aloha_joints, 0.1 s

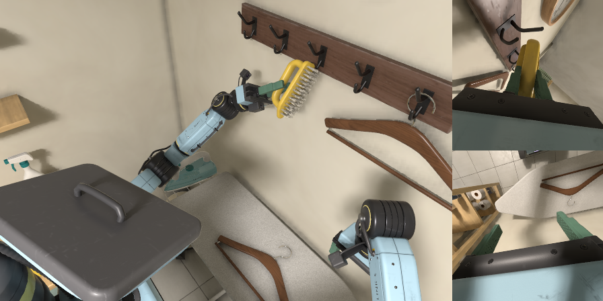R joints 113 39 -81 82 -74 115 -132, 466 -239 1379, 0 0 -100, 0 100 0, 110. L joints 78 30 -32 69 -36 35 -24, 616 172 1607, 38 -75 54, -85 -5 52, 25. Torso joints 444. Camera 53 -340 2048, 43 60 -67, 80 -60 -2
[1.369, 0.516, -0.557, 1.202, -0.636, 0.611, -0.424, 0.23, 1.976, 0.674, -1.416, 1.424, -1.294, 2.010, -2.304, 1.00, 0.444]

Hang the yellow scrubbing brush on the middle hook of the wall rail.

[1.389, 0.457, -0.522, 1.131, -0.616, 0.632, -0.461, 0.00, 1.976, 0.675, -1.415, 1.426, -1.293, 2.010, -2.302, 1.00, 0.444]
